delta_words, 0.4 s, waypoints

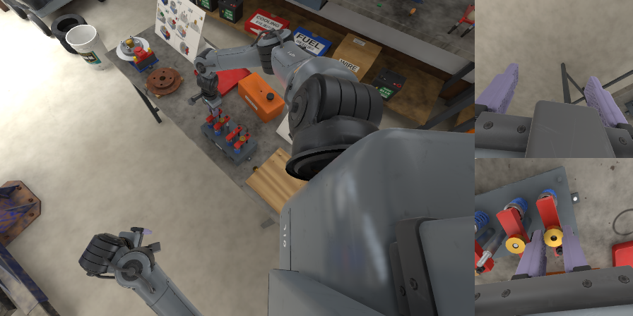R -116 845 586, 0 100 1, -63 -1 77, 25. L -301 718 -23, 0 100 0, 9 0 100, 94. Base. Head -85 68. Camera 1020, 0 93 38, 100 0 0

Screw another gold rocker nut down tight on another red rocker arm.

R left 1 down 3 cw 18 close 25 L right 0
